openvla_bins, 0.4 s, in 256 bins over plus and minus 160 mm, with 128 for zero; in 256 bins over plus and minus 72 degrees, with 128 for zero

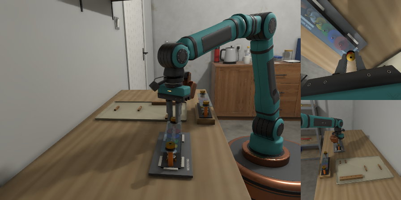R 87 66 760, 5 96 28, -75 -15 65, 24. Camera 1160, -5 -96 -27

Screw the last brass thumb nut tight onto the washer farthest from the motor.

128 128 128 127 98 119 79
